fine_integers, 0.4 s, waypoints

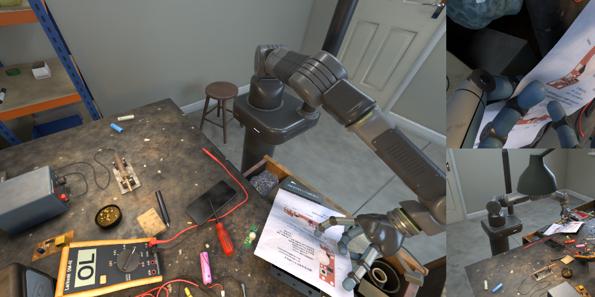R 268 549 -14, 62 -27 -74, 16 -87 46, 40, tips 0 1 140, 115 0 128, 0 57 147, 16 3 118. Camera 611 532 532, -41 -58 -70, -82 57 1
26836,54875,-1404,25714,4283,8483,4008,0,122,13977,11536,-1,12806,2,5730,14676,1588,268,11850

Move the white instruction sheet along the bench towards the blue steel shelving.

25503,53195,5130,26280,4870,7423,2511,0,685,13591,11558,-1,12819,2,5738,14701,1567,0,11917
